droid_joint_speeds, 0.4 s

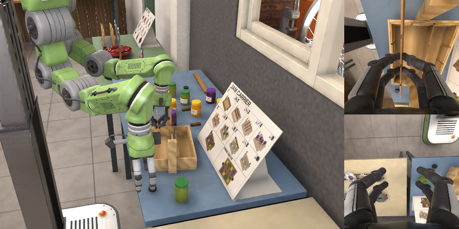R joints 60 -12 83 44 116 152 -34, 297 -570 240, 0 0 -100, 0 100 0, 66, tips 18 -41 147, 18 41 147, -18 41 147, -18 -41 147. L joints -39 7 46 50 130 139 -22, 429 -107 129, -10 1 -99, 98 -16 -10, 0, tips 18 5 145, 18 -7 146, -18 -7 146, -18 5 146. Torso joints 798. Base. Camera 209 -1306 841, 20 85 -48, 97 -23 -1

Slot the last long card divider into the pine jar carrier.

[0.00, -0.02, 0.01, 0.01, 0.00, 0.00, 0.00, 0.48, 0.000, 0.000, 0.000, 0.000, 0.000, 0.000, 0.000, 0.000, 0.000, 0.000, 0.000, 0.000, -0.07, 0.38, -0.42, -0.16, 0.26, -0.38, 0.31, 1.00, 0.000, 0.000, 0.000, 0.000, 0.000, 0.000, 0.000, 0.000, 0.000, 0.000, 0.000, 0.000, 0.000, 0.000, 0.000, 0.000]
